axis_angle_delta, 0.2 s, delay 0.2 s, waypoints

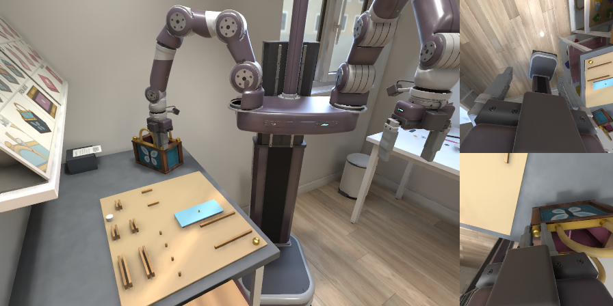R -7 -529 138, 0 0 -100, -48 -87 0, 20. L 426 163 325, 0 0 -100, 0 -100 0, 94. Base. Camera 923 -259 578, -89 2 -45, 1 100 1

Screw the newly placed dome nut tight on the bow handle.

right position: 0.0 0.0 0.0; rotation: 0.00 0.00 -1.00 28.0; gripper: 1.6
left position: 0.0 0.0 0.0; rotation: -0.95 -0.32 0.01 0.1
base: 0.0 0.0 0.0
